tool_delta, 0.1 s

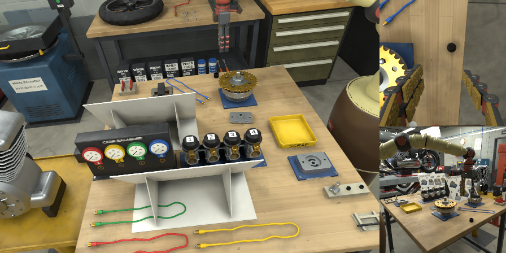R 122 600 1224, -1 100 1, -15 -1 99, 66. Base. Camera 810, -5 69 72, 100 8 0

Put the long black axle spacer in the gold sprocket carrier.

R500508505501500500500
